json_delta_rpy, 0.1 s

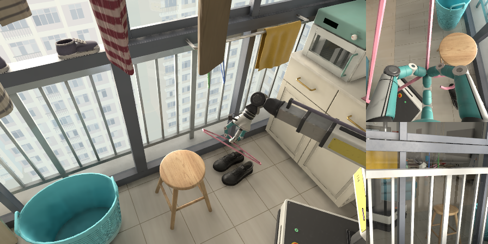R 701 -92 830, 36 51 -79, 22 -86 -45, 3, tips 0 -10 132, 8 4 132, -8 5 132. Camera 640 721 1768, 24 -65 -72, -94 -35 0

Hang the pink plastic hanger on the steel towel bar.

{"arm": {"position": {"x": -0.1, "y": -4.7, "z": 6.1}, "rotation": {"roll": -0.1, "pitch": -3.7, "yaw": 1.9}, "grip": 0.00, "index": {"index_x": -1.0, "index_y": -1.0, "index_z": -1.0}, "middle": {"middle_x": 1.0, "middle_y": 0.0, "middle_z": -1.0}}}
